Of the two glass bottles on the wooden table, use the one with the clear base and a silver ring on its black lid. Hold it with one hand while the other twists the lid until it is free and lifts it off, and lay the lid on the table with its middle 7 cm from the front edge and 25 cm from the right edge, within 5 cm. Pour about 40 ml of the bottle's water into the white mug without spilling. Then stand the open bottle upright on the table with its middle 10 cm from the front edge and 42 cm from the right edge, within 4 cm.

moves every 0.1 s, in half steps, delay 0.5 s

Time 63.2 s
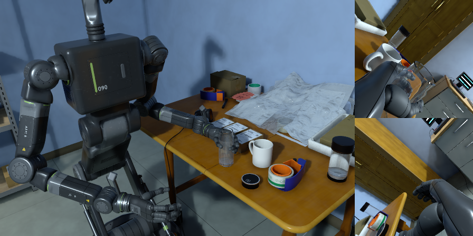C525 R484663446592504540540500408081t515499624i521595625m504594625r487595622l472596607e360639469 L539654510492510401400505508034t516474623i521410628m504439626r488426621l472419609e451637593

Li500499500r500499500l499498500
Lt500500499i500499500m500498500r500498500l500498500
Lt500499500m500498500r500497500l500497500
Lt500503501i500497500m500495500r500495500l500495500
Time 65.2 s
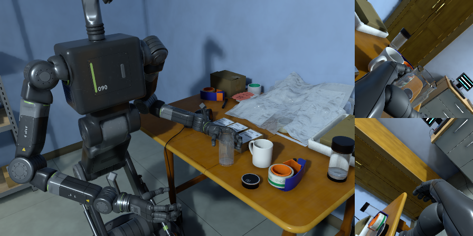C525 R484663446592504540540500408081t515499624i521595625m504594625r487595622l472596607e360639469 L540652515492510401400505508089t515503624i521395624m504404625r488404621l473404606e452635599

L504422547
L504432539i500501501
L504450528i500503501
L502466518i500504501
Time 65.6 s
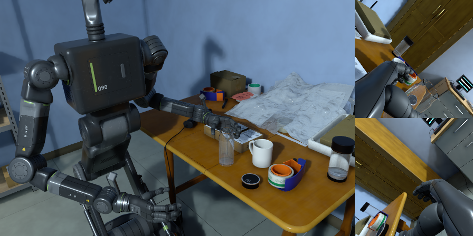C525 R484663447592504540540500408081t515499624i521595625m504594625r487595622l472596607e360639469 L541645528493510401400504508089t515503624i521395624m504404625r488404621l473405607e450629607

L501482508i500504501
Li500504500
Li500504500
Li500503500
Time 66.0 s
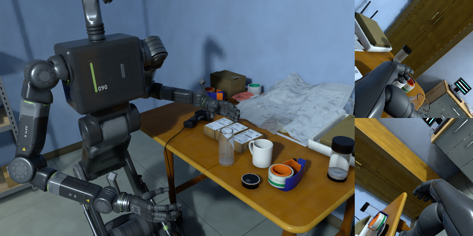C525 R484663447592504540540500408081t515499624i521595625m504594625r487595622l472596607e360639469 L541631538492510401400504508089t515503624i521394624m504404625r488404621l472403606e450621617

Li500502500
hold
hold
hold
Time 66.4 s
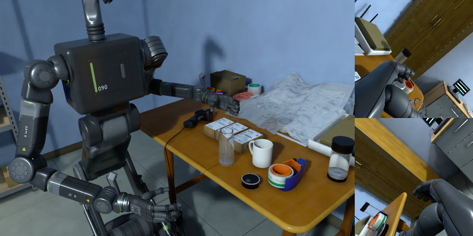C525 R484663447592504540540500408081t515499624i521595625m504594625r487595622l472596607e360639469 L542626541492510401400504508086t515503624i521400625m504404625r488404621l472403606e449618619

hold
hold
hold
hold
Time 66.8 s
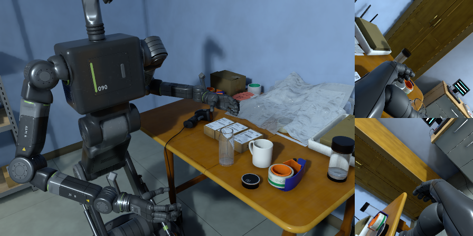C525 R484663446592504540540500408081t515499624i521595625m504594625r487595622l472596607e360639469 L542626541492510401400504508084t515503624i521404625m504404625r488404621l472403606e449618619

hold
hold
hold
hold
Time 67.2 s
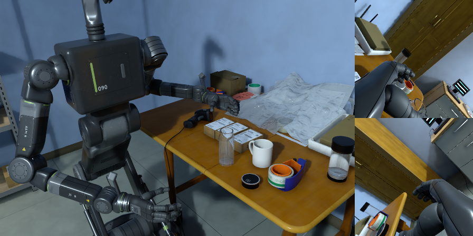C525 R484663447592504540540500408081t515499624i521595625m504594625r487595622l472596607e360639469 L542626541492510401400504508084t515503624i521404625m504404625r488404621l472403606e449618619

hold
hold
hold
hold
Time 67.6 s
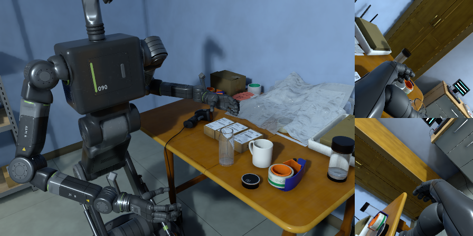C525 R484663447592504540540500408081t515499624i521595625m504594625r487595622l472596607e360639469 L542626541492509401400505508084t515503624i521404625m504404625r488404621l472403606e449618619

hold
hold
hold
hold
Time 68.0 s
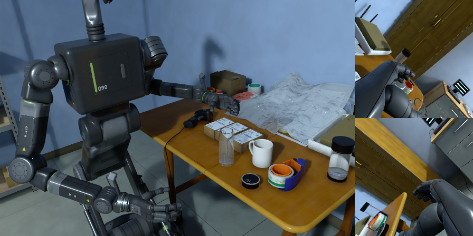C525 R484663447592504540540500408081t515499624i521595625m504594625r487595622l472596607e360639469 L542626541492509401400505508084t515503624i521404625m504404625r488404621l472403606e449618619

done
